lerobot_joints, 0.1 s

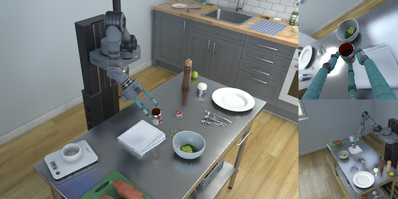R joints 10 48 40 137 85 52 -13, 552 -175 157, 67 24 -70, 39 -92 5, 56. Torso joints 918. Base. Camera 1238 -1025 1009, -53 63 -57, 76 65 1
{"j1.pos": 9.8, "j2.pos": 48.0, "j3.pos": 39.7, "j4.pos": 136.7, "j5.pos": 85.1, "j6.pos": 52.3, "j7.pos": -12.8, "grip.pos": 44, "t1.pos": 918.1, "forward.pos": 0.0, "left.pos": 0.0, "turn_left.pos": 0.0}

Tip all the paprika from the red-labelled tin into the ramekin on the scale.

{"j1.pos": 14.5, "j2.pos": 47.9, "j3.pos": 38.0, "j4.pos": 137.1, "j5.pos": 84.2, "j6.pos": 51.3, "j7.pos": -4.9, "grip.pos": 38, "t1.pos": 918.1, "forward.pos": 0.0, "left.pos": -0.1, "turn_left.pos": 0.0}
